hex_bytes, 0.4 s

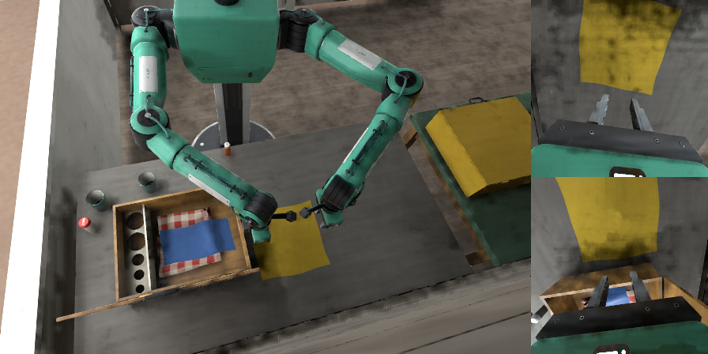R 25 935 284, -1 100 0, 24 1 -97, 40. L 236 937 338, -1 100 1, -24 -1 97, 40. Base. Camera 1092, 5 89 46, 100 -6 0

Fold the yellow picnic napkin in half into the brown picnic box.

8578217F8800800800A2E79B7D47F67FB7F781BA2E800800800
